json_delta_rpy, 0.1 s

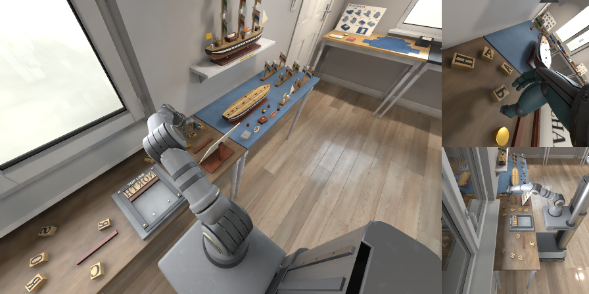R 549 -276 65, 1 0 -100, -6 -100 0, 47, tips 13 10 104, 18 69 105, 3 69 105. Base. Head -48 50. Camera -8 101 698, 43 -48 -76, -75 -67 0

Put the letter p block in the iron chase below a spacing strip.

{"arm": {"position": {"x": 1.6, "y": -3.7, "z": -1.5}, "rotation": {"roll": 0.0, "pitch": 0.0, "yaw": -3.1}}}
